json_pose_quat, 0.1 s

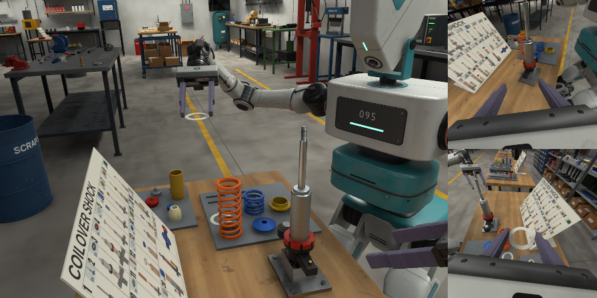R 464 -349 1079, 48 65 -58, 80 -59 0, 71. L 450 256 947, 8 -82 -57, -99 -10 0, 88. Base. Camera 984 513 1357, -54 -76 -37, -81 59 -4
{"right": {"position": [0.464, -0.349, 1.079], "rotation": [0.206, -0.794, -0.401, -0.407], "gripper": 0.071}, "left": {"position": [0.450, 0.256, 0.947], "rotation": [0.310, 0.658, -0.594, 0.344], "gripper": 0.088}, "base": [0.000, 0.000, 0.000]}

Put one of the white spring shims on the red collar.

{"right": {"position": [0.472, -0.326, 1.093], "rotation": [0.214, -0.786, -0.417, -0.403], "gripper": 0.062}}
